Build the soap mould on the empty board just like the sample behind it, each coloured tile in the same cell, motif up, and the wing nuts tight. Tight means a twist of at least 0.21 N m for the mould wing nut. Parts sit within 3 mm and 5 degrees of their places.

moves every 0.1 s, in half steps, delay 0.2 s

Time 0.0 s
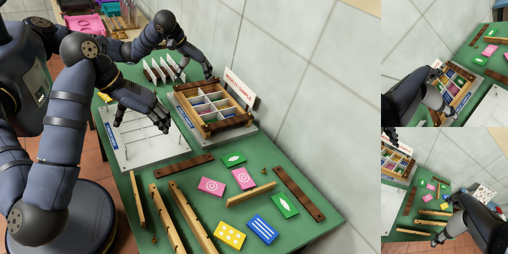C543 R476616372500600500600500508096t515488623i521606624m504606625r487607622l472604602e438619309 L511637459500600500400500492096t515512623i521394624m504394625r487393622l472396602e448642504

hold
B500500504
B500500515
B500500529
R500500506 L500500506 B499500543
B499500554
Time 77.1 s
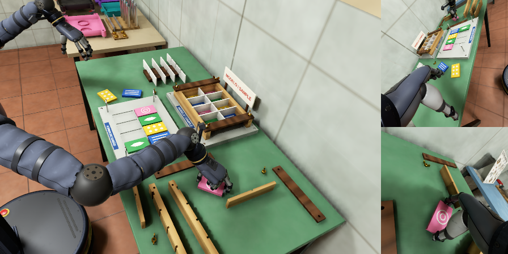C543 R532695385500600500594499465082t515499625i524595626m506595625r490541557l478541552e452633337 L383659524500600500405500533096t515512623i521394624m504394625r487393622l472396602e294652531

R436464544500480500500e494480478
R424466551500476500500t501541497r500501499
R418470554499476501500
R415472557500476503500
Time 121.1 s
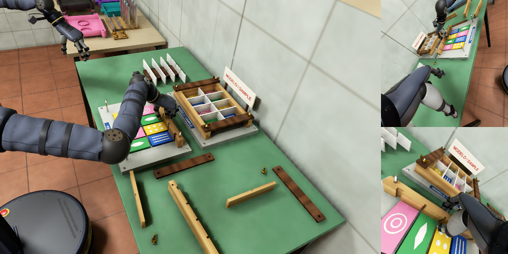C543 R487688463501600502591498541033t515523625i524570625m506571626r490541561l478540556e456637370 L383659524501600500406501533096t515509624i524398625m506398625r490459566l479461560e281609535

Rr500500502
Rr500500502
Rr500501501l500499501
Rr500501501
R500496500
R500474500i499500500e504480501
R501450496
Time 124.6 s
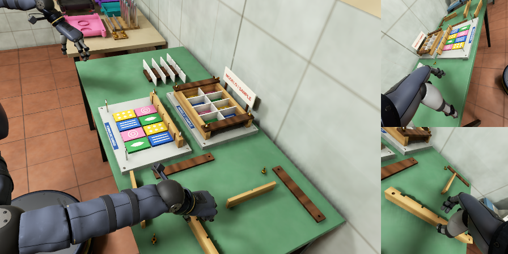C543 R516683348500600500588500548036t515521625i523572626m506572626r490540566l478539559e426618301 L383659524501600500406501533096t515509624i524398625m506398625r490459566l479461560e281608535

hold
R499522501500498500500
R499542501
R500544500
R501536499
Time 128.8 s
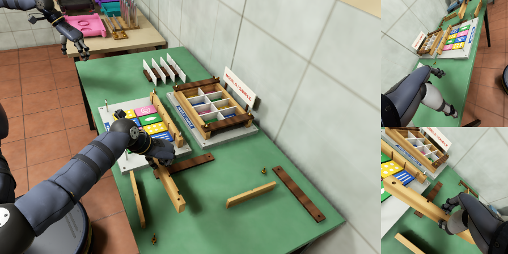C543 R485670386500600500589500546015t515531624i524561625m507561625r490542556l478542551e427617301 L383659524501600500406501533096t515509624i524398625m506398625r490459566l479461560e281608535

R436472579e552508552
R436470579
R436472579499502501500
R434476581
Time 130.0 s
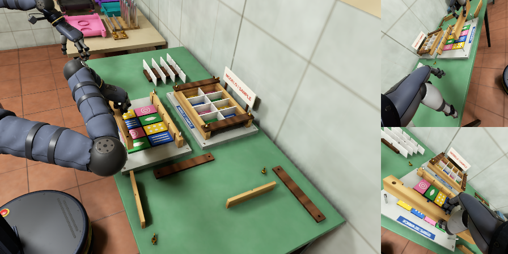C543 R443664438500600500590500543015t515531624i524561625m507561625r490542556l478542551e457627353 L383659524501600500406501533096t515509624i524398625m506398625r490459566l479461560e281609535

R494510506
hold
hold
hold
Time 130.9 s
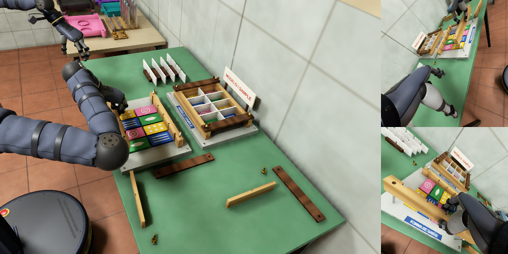C543 R441669441500600499590501543015t515531624i524561625m507561625r490542556l478542551e457631360 L383659524501600500406501533096t515509624i524398625m506398625r490459566l479461560e281609535

R500508500
R497506500
R497506500
R500508500
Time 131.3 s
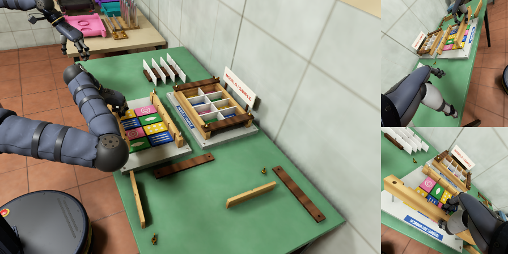C543 R441671441500600498590501543015t515531624i524561625m506561626r490543556l478542551e457632360 L383659524501600500406501533096t515509624i524398625m506398625r490459566l479461560e281609535

hold
hold
hold
hold
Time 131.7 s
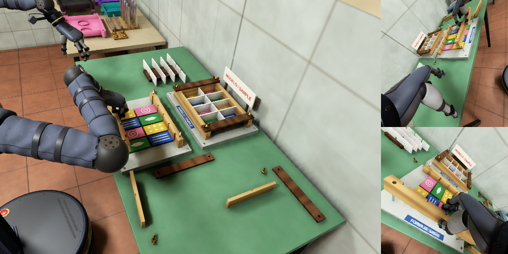C543 R441673441500600498590501543015t515531624i524561625m506561626r490543556l478542551e457633360 L383659524501600500406501533096t515509624i524398625m506398625r490459566l479461560e281609535

hold
R500506500500500497500
R501512499498500496500e500498503
R497510500500500497500
R494504500
R497504500
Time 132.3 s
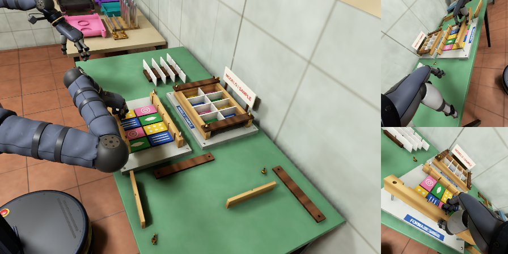C543 R441675441502600498590499543015t515531624i524561625m506561626r490543556l478542551e457633360 L383659524501600500406501533096t515509624i524398625m506398625r490459566l479461560e281609535

R503504500
R501504499
R499504499
hold
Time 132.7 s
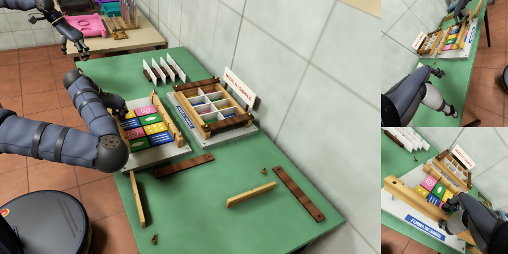C543 R441676441502600498590499543015t515531624i524561626m506561626r490543556l478542551e457633360 L383659524501600500406501533096t515509624i524398625m506398625r490459566l479461560e281609535

hold
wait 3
R500500500t501514495i499492497m500493497
R500504500t501511497i499494498m500495498
R500516500t501509497i499495498m500496498
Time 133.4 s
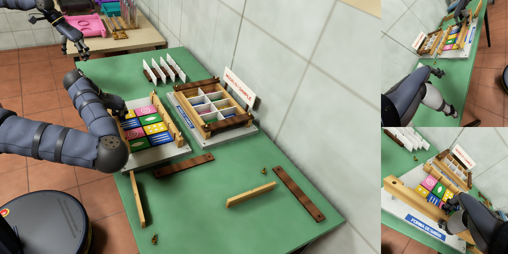C543 R441676441502600498590499543015t515531624i524561625m506561626r490543556l478542551e457634360 L383659524501600500406501533096t515509624i524398625m506398625r490459566l479461560e281609535

R500526500t500508498i499496499m500497499
R500530500t500506499i499496499r500500501l501500501
R500532500t500506499i499497499m500498499r500499502l501499502
R499532499t500505499r500499502
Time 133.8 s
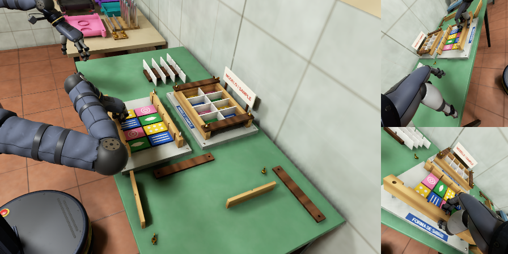C543 R441680441502600498590499543016t515530624i524561625m507561626r490543556l478542551e456636360 L383659524501600500406501533096t515509624i524398625m506398625r490459566l479461560e281609535

R499528499i500498499r500499502l500499502
R500518500r500499502l500500502
R500510500t500504499r500499502
Rl501500502
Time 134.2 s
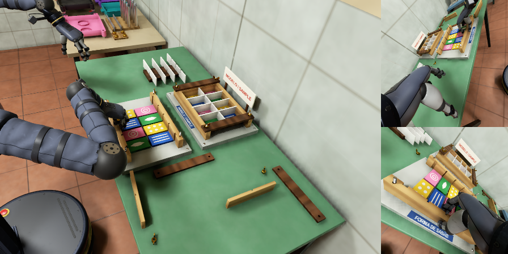C543 R441687441502600498590499543017t515530625i524562625m507562626r490542559l478540553e455639359 L383659524501600500406501533096t515509624i524398625m506398625r490459566l479461560e281609535

R499502499t500503500i500498500m500498500
Rt500501500i500499500m500499500l500500499
Rt500499500i500501500m500501500r500500499
Rt500498500i500502500m500502500
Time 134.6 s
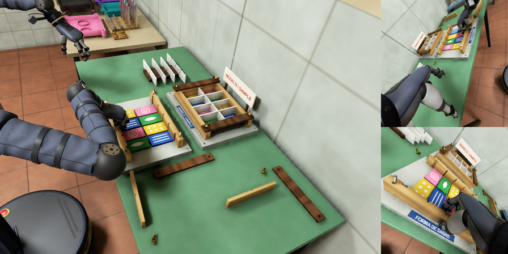C543 R441688441503600498590498543017t515530625i524562626m507562626r490541560l479540555e455640359 L383659524501600500406501533096t515509624i524398625m506398625r490459566l479461560e281609535

Rt500497500i500504500m500504500
Rt500495500i500504500m500504500
Rt500494500i500507500m500508500r500500502l500499502
Rr500500503l500499504
Rm499503500r500500504
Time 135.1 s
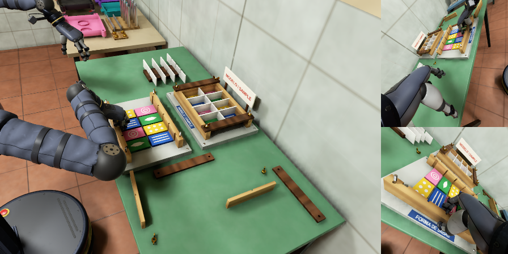C543 R441688441502600498590499543025t515526625i524566626m507566626r490541560l478540554e455640359 L383659524501600500406501533096t515509624i524398625m506398625r490459566l479461560e281609535

Rm499500499l501500503
Rr500500502
Rr500500502
Rl500500501
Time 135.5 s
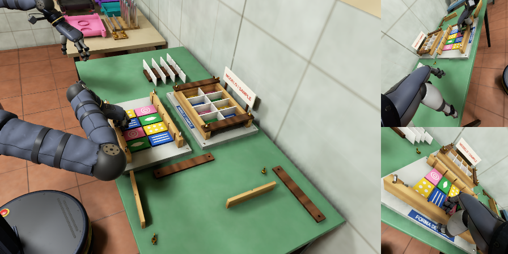C543 R441688441502600498590499543034t515522625i524571626m506571626r490541564l479539558e455640359 L383659524501600500406501533096t515509624i524398625m506398625r490459566l479461560e281609535

Rr500499501
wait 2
R500474500e504482504
R506448497e507468501
R528436485500502500500
R550436470t500503500i500497500m500497500
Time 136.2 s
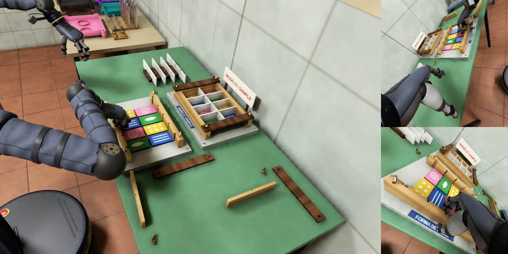C543 R441686441502600498590499543034t515522625i524571626m506571625r490540566l479539559e456638359 L383659524501600500406501533096t515509624i524398625m506398625r490459566l479461560e281609535

R567448453500504500500t501508498i499496499m500497499
R576464440501506501500t500503500i500498500m500498500
R573470432
R565472423501504501500e468468406
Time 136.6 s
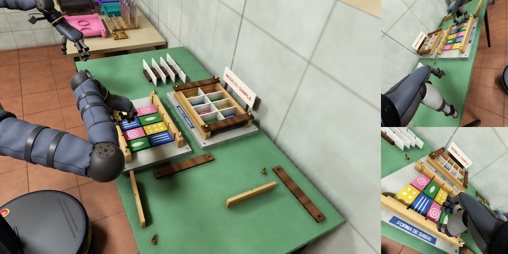C543 R451673435503600498591499541029t515525624i524569625m506569625r490540566l479539559e456631349 L383659524501600500406501533096t515509624i524398625m506398625r490459566l479461560e281609535

R556478415500506500500t500499500
R546486408500506500500
R534506406501504501500
R527526405501504501500
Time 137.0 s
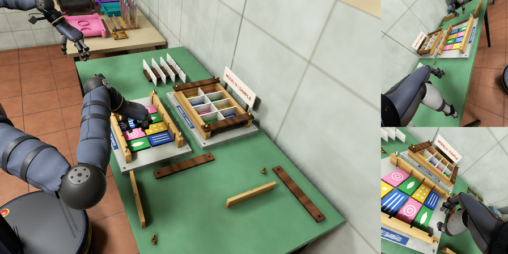C543 R465667418501600499593499538028t515526625i524569626m506568625r490540566l479539559e449624328 L383659524501600500406501533096t515509624i524398625m506398625r490459566l479461560e281609535

R517536403500504500500
R509540404500504500500
R502538402500504500500
R498536404500504500500
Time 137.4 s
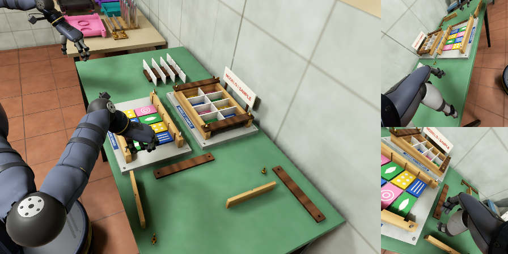C543 R471671396501600499594500535028t515525625i524569626m506568625r490540566l479539559e434621308 L383659524501600500406501533096t515509624i524398625m506398625r490459566l479461560e281609535

R494532417501504501500
R491526434e441478466
R493520455
R496514472
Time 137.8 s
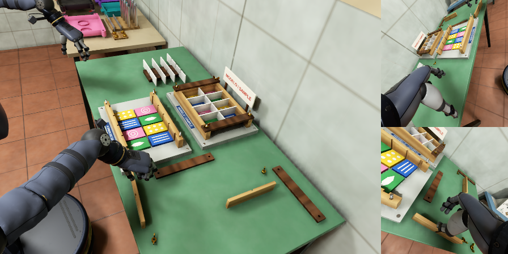C543 R471679376500600500595500532028t515525625i524569626m506568625r490540566l479539559e417613295 L383659524501600500406501533096t515509624i524398625m506398625r490459566l479461560e281609535

R500508486
hold
hold
hold
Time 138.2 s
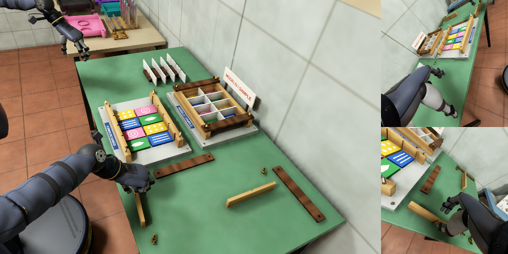C543 R470683369500600500595500532028t515525625i524569626m506568625r490540566l479539559e411611292 L383659524501600500406501533096t515509624i524398625m506398625r490459566l479461560e281608535

hold
R499522499500502500500
R499544499
R500546500
R500536500
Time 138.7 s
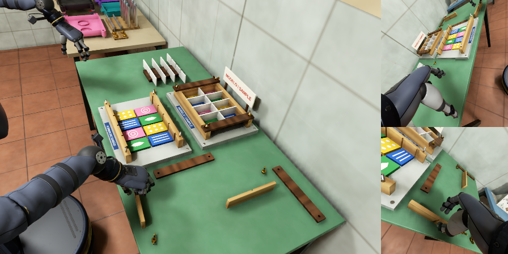C543 R470686369500600500595500531028t515525625i524569626m506568625r490540566l479539559e411612292 L383659524501600500406501533096t515509624i524398625m506398625r490459566l479461560e281608535

R500524500
R500514500
hold
R500502500
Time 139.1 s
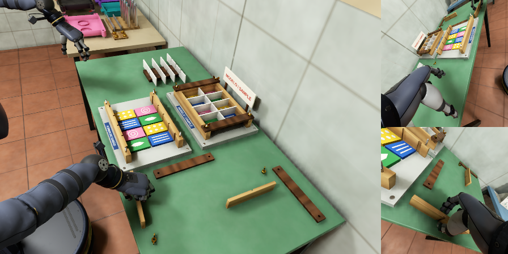C543 R470693369500600500595500531028t515525625i524569626m506568625r490540566l479539559e414613293 L383659524501600500406501533096t515509624i524398625m506398625r490459566l479461560e281608535

hold
Rt500505500i500494500m500495500
hold
Rt500505500i500494500m500495500
Rt500505500i500494500m500495500
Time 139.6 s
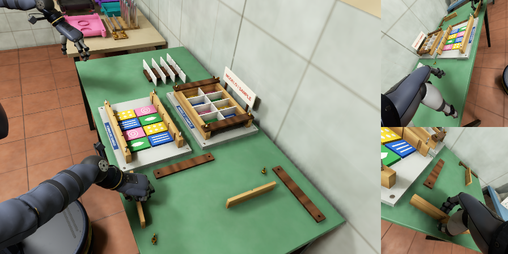C543 R470694369500600500595500531026t515526625i524567626m506567625r490540566l479539559e415613294 L383659524501600500406501533096t515509624i524398625m506398625r490459566l479461560e281608535

Rt500505500i500494500m500495500
Rt500505500i500494500m500495500
Rt500505500i500494500m500495500
Rt500500499i499499500m500495500
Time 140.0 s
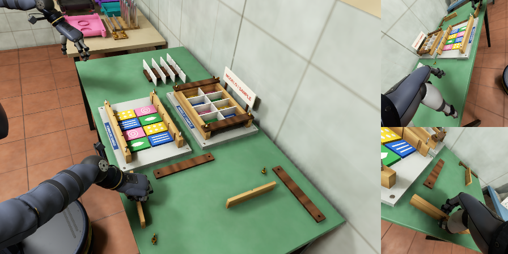C543 R470694369500600500595500531012t515533625i524559626m506560625r490540566l479539559e415613294 L383659524501600500406501533096t515509624i524398625m506398625r490459566l479461560e281608535

Rt500506498i499496498m500499499
Rt501513496i498494497m500497497r500501498l500500498
Rt502518494i498492497m500495497r500500497
Rt502517494i498492497m500493497l501500497
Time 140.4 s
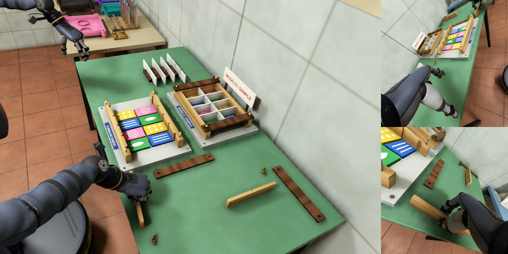C543 R470694369500600500595500531009t515533625i524557626m506557626r490540566l479539559e415613294 L383659524501600500406501533096t515509624i524398625m506398625r490459566l479461560e281608535

Ri499491497r500500497
Rt502515495r500500497l501501498
Rr500500497l500500498
Rm499492496r500500497l500500498
